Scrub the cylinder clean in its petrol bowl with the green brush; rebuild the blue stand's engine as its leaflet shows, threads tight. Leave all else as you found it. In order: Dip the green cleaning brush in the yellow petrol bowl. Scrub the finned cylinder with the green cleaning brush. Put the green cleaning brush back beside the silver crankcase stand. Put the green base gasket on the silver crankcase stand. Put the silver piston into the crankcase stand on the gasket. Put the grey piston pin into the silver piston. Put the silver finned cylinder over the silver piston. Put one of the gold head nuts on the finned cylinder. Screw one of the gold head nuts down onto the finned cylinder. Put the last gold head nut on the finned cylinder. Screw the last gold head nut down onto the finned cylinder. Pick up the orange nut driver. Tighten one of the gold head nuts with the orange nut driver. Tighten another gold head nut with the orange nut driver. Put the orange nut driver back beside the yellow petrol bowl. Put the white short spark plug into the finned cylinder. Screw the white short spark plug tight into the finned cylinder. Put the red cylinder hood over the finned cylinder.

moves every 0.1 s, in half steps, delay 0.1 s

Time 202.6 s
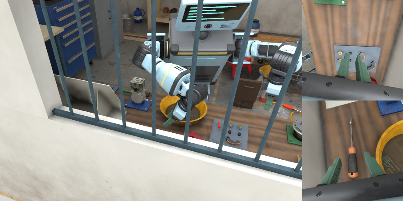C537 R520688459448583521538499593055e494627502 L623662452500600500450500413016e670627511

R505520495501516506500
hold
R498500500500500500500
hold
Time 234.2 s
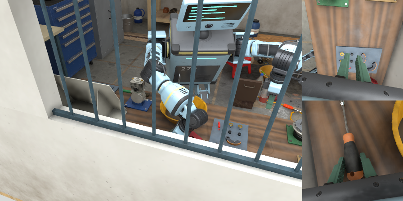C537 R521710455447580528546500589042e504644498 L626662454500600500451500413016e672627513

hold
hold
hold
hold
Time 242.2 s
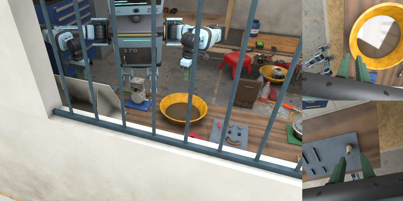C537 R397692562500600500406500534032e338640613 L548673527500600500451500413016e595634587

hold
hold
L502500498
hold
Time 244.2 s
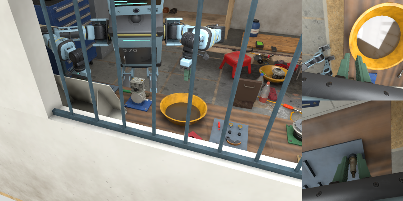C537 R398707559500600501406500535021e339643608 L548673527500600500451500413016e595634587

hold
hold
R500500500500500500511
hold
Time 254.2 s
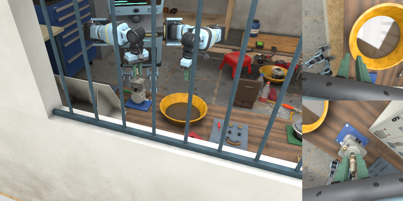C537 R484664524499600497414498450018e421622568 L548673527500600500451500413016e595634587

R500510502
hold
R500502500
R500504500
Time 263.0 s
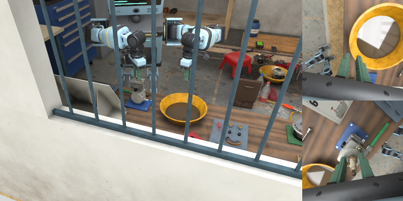C537 R484668524498600500442498582029e422625567 L548673527500600500451500413016e595634587

R500502498500384498500
R498500500500384498500
R498500500502382498500
R500500500502392498500
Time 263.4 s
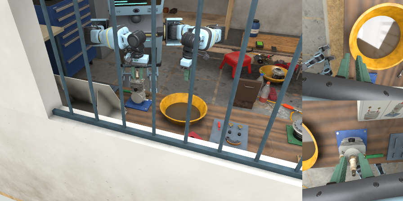C537 R484668524498600498400498507029e421626567 L548673527500600500451500413016e595634587

R500500500500404498471
R500500500500436498500
R500500500500472500500
hold
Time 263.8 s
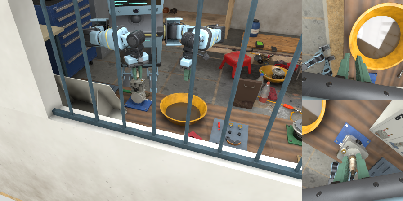C537 R484668524499600498413498450018e420628566 L548673527500600500451500413016e595634587

R500500500500502500500
R500500500500536500500
R500500500500584502500e505486505
R500500500500610504500
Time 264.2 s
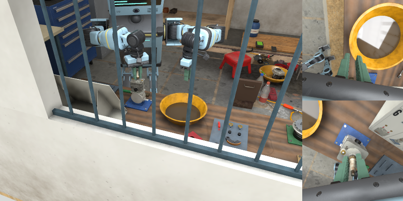C537 R484668524499600498403498477018e420627566 L548673527500600500451500413016e595634587

R500500500500616504500
R500500500500616504500
R500500500500616504500
R500500500501616506500
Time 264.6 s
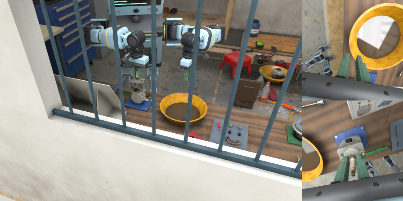C537 R484668524498600500415499552018e421626567 L548673527500600500451500413016e595634587

R502500500501616506500
R502500500500618504500e507486505
R502500500500618504500
R502500500502616504500
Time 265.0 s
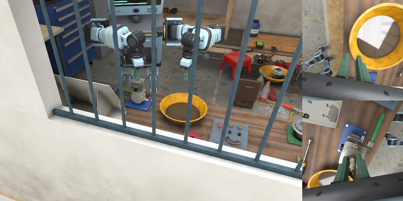C537 R484668524499600501487498599018e422624568 L548673527500600500451500413016e595634587

R502500500502616504500
R502500500500618504500
R502500500500616502500
R502500500500618502500e499482506
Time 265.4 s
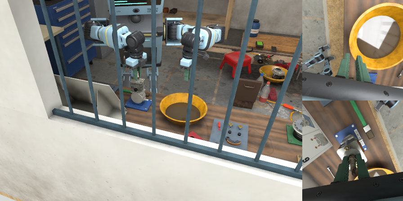C537 R484668524500600503569498573018e422622568 L548673527500600500451500413016e595634587

R502500500500618504500
R502500500500616504500
R502500500500618504500
R502500500500618504500e501478512
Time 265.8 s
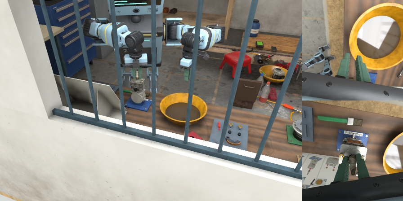C537 R484668524503600501598498481018e421617570 L548673527500600500451500413016e595634587

R502502500500616504500
R502502502500618504500
R502502502500618504500
R502502502500608504500
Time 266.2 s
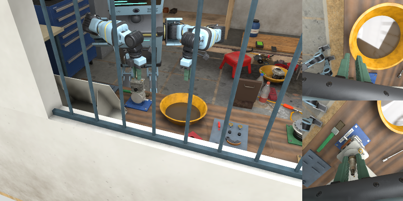C537 R484668524503600499556497417018e421614572 L548673527500600500451500413016e595634587

R502502502502594504511e518480514
R502502504502564502500
R502500502500526502500
hold
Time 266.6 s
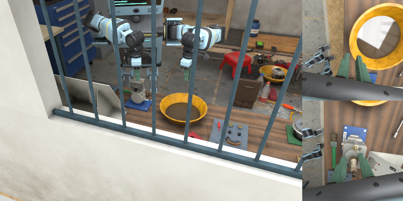C537 R484669524502600498501498400029e424609575 L548673527500600500451500413016e595634587

R500500500500498500500
R500500500500464500500
R500500500500416498500
R498500498500390498500
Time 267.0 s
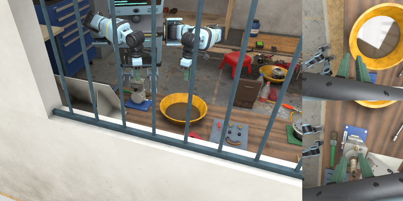C537 R484669524502600498531498405029e423611574 L548673527500600500451500413016e595634587

R496500498500384498500
R498500498500382496500
R500500498500384496500
R500500500500382498500
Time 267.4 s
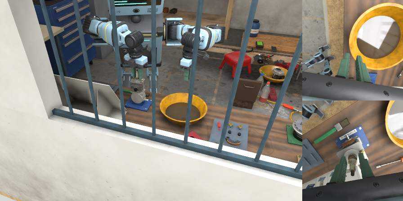C537 R484668524503600501593497463029e421616571 L548673527500600500451500413016e595634587

R498500500500382498500e503514494
R500500498500384498500
R500500500500384496500
R500500500500382496500
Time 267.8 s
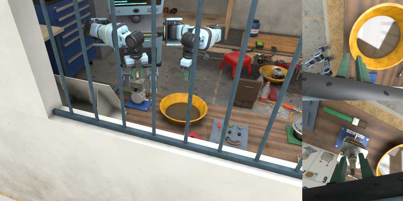C537 R484668524501600503592498539029e422619569 L548673527500600500451500413016e595634587

R498500498500384498500
R500500498500382498500
R502502500500384498500
R500500500500384498500e506504497
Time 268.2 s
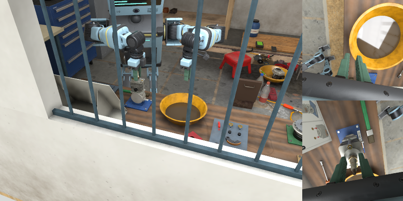C537 R484669523499600502517498599029e423624568 L548673527500600500451500413016e595634587

R500500500502384498500
R500500500500420498500
R500502500500466498500
hold
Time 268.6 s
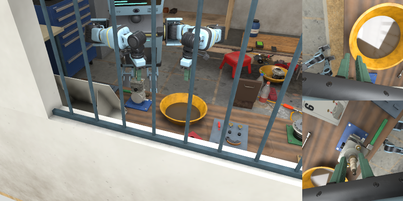C537 R484669524497600501459498591029e423625567 L548673527500600500451500413016e595634587

hold
R500500500500452498500
R500500500500402498500
R500500500500384498500
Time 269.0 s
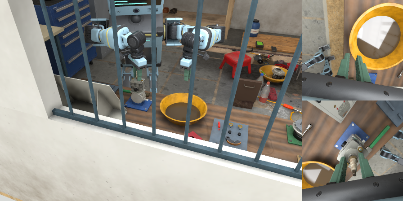C537 R484669524498600500429498571029e422626567 L548673527500600500451500413016e595634587

R500500500500382498500
R502500500500382498500e494504499
R500500500500384498500
R500500500500394498500
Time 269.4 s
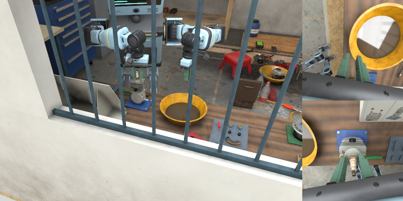C537 R484668524498600498400498500029e421627566 L548673527500600500451500413016e595634587

R500500500502412498471
R500500500502446500500
hold
hold
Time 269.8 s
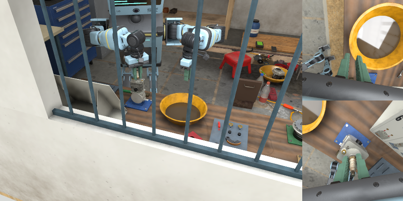C537 R484668524499600498414498449018e420628566 L548673527500600500451500413016e595634587

R500500500500508500500
R500500500500550500500
R500500500498594502500
R500500500498614504500
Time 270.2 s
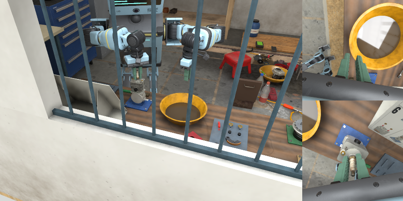C537 R484668524499600498401498483018e421628566 L548673527500600500451500413016e595634587

R500500500500618504500e509484507
R500500500500618504500
R502500500500618504500
R502500500500616504500
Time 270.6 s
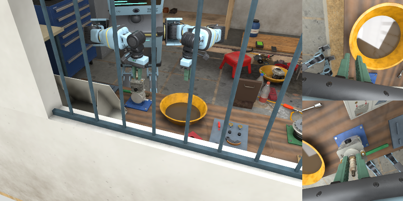C537 R484669524498600500425498566018e422625567 L548673527500600500451500413016e595634587

R502500500501618506500
R502500500501616506500
R502500500500616504500
R502500500500616502500
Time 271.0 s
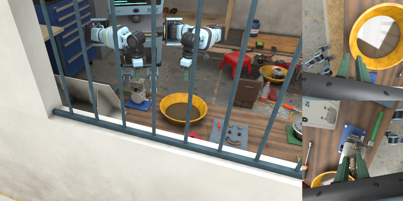C537 R484669524498600502493498600018e422624567 L548673527500600500451500413016e595634587

R502500500500618502500e502484504
R502500498500618504500
R504500498502618504500
R502500498500618502500
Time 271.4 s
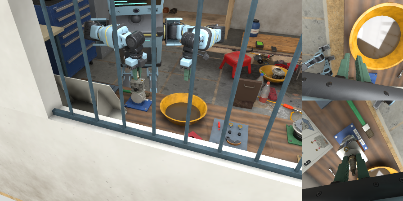C537 R484669524500600503573498568018e422621568 L548673527500600500451500413016e595634587

R502500498500618502500
R502500498500618504500e499480510
R502502500500616504500
R502502500498616504500
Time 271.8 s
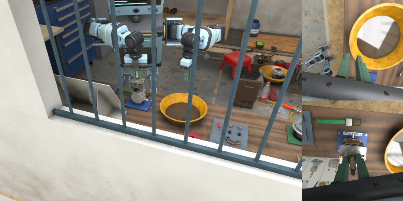C537 R484669524503600502597497475018e421617570 L548673527500600500451500413016e595634587

R502502500500618504500
R502502500500616504500e510476513
R502502500500614504500
R502502502502606504500
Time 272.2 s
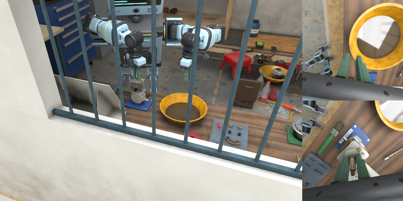C537 R484669524503600498542497409018e422612573 L548673527500600500451500413016e595634587

R502502502502590504511
R502502502502552502500
hold
hold
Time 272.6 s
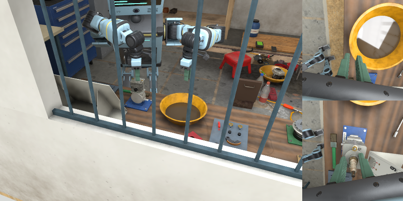C537 R484669524502600498500498400029e423610574 L548673527500600500451500413016e595634587

R500498500500492500500
R500498500500450500500
R498500500500406498500
R498500498500386496500
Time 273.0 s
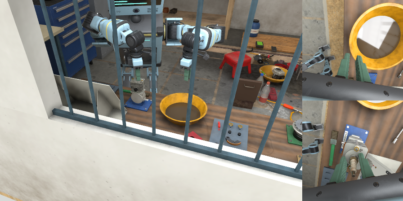C537 R484669524503600499537498407029e422612573 L548673527500600500451500413016e595634587

R498500498500384496500
R498500500500384498500e497516492
R500500500498384498500
R498502496500382496500
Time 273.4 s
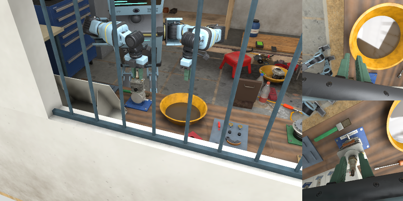C537 R484668524502600501591498458029e421616571 L548673527500600500451500413016e595634587

R498502496500382496500
R498502498500384498500
R500502500500384498500
R502500500500382496500
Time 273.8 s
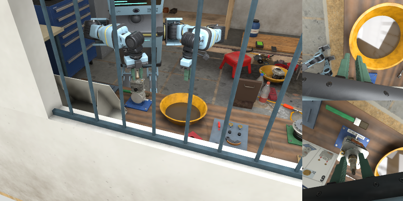C537 R484669524501600503589498545029e421620569 L548673527500600500451500413016e595634587

R500498500500382496500e504508498
R500500500500384498500
R500500500500384498500
R500500500500382496500
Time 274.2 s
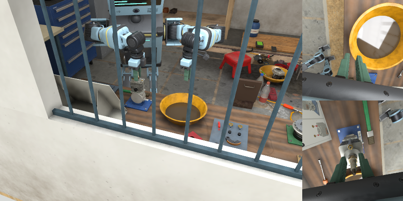C537 R484669524499600503521498598029e423623568 L548673527500600500451500413016e595634587

R500500498500384496500
R500500498500382498500
R500500500500382498500e500502498
R500502502500384498500
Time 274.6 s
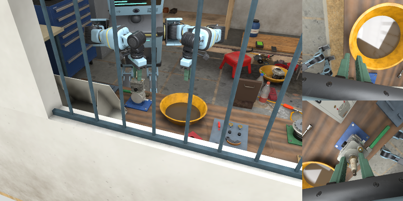C537 R484669523497600500429498570029e422626567 L548673527500600500451500413016e595634587

R500500500500384498500
R505500509504380498500
R506500519504380500500
R505500530506388499500
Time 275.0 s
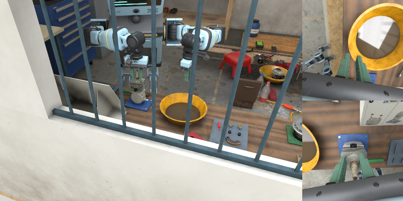C537 R484669519498600495400499504030e421627566 L548674526500600500451500413016e595634587

R503500540510404501470
R498500549512436503500
R495492513498500500500
R485492510500512500517 B500500500
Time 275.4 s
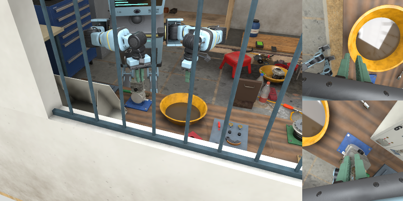C537 R487669518501599489408497460000e421628566 L549674526499600500451500413016e595634587

hold
hold
hold
R496496515510518503505
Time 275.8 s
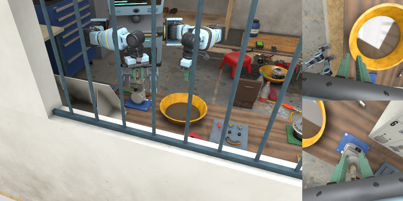C537 R486668518502599490408498460028e420628566 L548673527500600500451500413016e595634587

R491496525517540504503
R495500523514546502500
R500502516508542501500
R499500510502526502500
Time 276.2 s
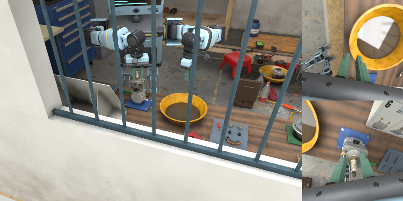C537 R485668523499600500401499489031e422628566 L548673527500600500451500413016e595634587

R498500504500508500500
hold
hold
hold
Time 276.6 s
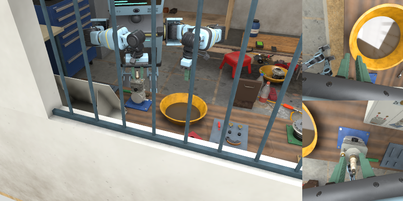C537 R484668523499600500400499493031e421628566 L548673527500600500451500413016e595634587

hold
R500500500500500500469
R498502500500510500500
R498502500498550500500
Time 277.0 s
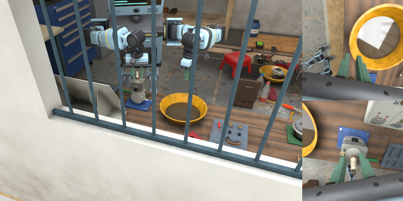C537 R484668523499600500400499494031e421628566 L548673527500600500451500413016e595634587

R500500500498594500500
R500498500500614502500
R502500500500616502500
R504500500498616502500e501486506
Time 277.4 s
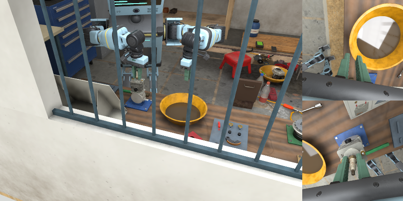C537 R484668524499600500427500568018e421627566 L548673527500600500451500413016e595634587

R504500500498616500500
R504500500498616500500
R504500498500618502500
R504500498500618502500
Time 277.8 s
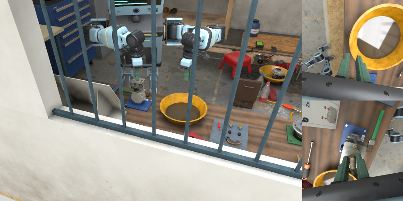C537 R484668524500600500495500600018e420625567 L548673527500600500451500413016e595634587

R504500498498616502500e503482508
R504500498498618502500
R504500498498616502500
R504500498498618502500
